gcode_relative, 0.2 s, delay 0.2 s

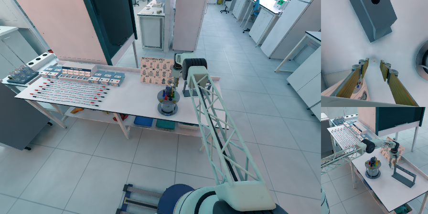R 1096 237 57, 0 0 -100, -95 31 0, 47. Base. Camera 55 223 945, 62 11 -78, 18 -98 0

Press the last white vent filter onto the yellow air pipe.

G91 G1 X-0.4 Y0.6 Z-7.6
